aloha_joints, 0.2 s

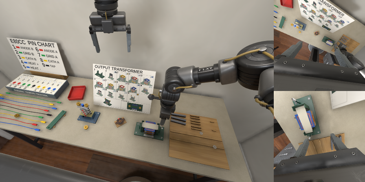R joints 95 3 -123 93 -57 3 -89, 494 -58 137, 0 0 -100, 100 -2 0, 74. L joints 137 17 -125 90 -73 45 170, 538 195 499, 0 0 -100, 24 -97 0, 110. Torso joints 845. Base. Camera 127 16 739, 65 13 -74, 20 -98 0
[2.398, 0.296, -2.179, 1.571, -1.266, 0.781, 2.962, 1.00, 1.656, 0.050, -2.140, 1.620, -1.001, 0.059, -1.556, 0.67, 0.845, 0.000, 0.000, 0.000]

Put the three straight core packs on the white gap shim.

[2.398, 0.296, -2.179, 1.570, -1.266, 0.782, 2.961, 1.00, 1.633, 0.134, -2.191, 1.541, -0.958, 0.078, -1.688, 0.67, 0.844, 0.000, 0.000, 0.000]
